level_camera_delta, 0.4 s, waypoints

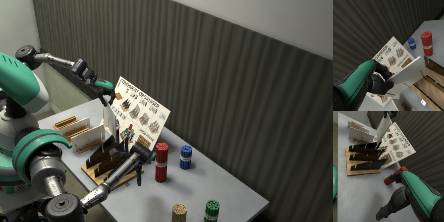R -62 988 1009, 0 100 1, 7 -1 100, 96, tips 15 -12 123, 21 106 124, 4 106 125, -13 107 122, -28 104 102. L -239 896 1354, 3 100 -2, -92 2 -39, 0, tips 16 -39 124, 24 -54 125, 7 -53 125, -10 -40 60, -20 -38 54. Base. Camera 1194, 2 56 82, 100 -4 0

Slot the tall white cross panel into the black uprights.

R500500500500500500500t500500500r500500500 L562484445500466498501t502477490i497509496m498510495r500500500l501500500 B500500500
